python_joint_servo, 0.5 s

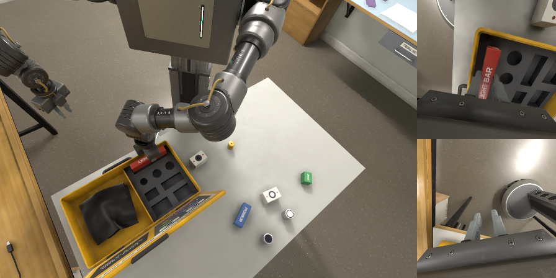R joints 95 71 -124 132 -67 -17 71, 319 -421 149, 0 0 -100, -97 25 0, 24. L joints 80 -11 -112 85 -70 -8 141, 410 -60 84, 0 0 -100, 71 70 0, 23. Torso joints 846. Camera 720 153 875, -48 0 -88, -15 98 9
right.servo_j([1.665, 1.245, -2.157, 2.299, -1.162, -0.299, 1.239])
right.gripper.move(0.024)
left.servo_j([1.388, -0.199, -1.949, 1.477, -1.217, -0.148, 2.461])
left.gripper.move(0.023)
torso.move(0.846)

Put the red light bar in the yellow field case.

left.servo_j([1.387, -0.202, -1.949, 1.453, -1.214, -0.140, 2.449])
left.gripper.move(0.000)
